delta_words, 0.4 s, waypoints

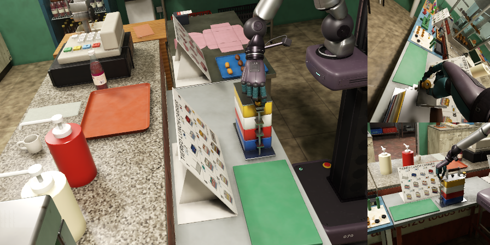R 175 622 989, 0 100 0, -20 0 -98, 2, tips 2 33 124, 29 58 125, 7 43 71, -10 40 64, -21 40 57. Base. Camera 872, -7 56 82, 99 13 0

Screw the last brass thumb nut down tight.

R down 1 close 2t515507497i491493496m500500500r500500500l500500500 B500500500
